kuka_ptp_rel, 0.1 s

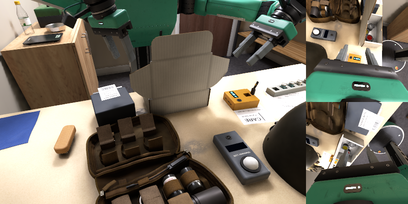R joints 122 39 -113 94 -54 78 -80, 593 -163 202, -6 24 -97, -79 -60 -10, 57. L joints 81 44 -64 82 116 -80 -52, 674 183 180, 0 -71 -71, -100 0 0, 56. Torso joints 445. Base. Camera 1126 -191 406, -80 16 -58, 23 97 -5

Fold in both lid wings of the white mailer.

R: PTP_REL {A1 -0.33, A2 -0.08, A3 -0.30, A4 -1.51, A5 0.66, A6 -0.68, A7 3.83}
